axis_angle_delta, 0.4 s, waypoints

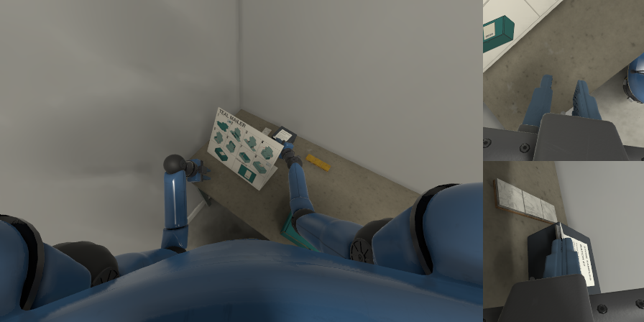R 702 -270 95, 94 13 -30, 33 -34 88, 0. L 467 138 157, 26 -35 -90, -96 1 -28, 28. Base. Camera 98 -4 858, 53 -4 -85, -7 -100 0

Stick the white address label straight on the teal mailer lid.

right position: 0.1 -0.2 1.4; rotation: -0.01 -0.67 -0.74 0.1; gripper: 0.1
left position: 0.1 0.0 0.0
base: 0.0 0.0 0.0
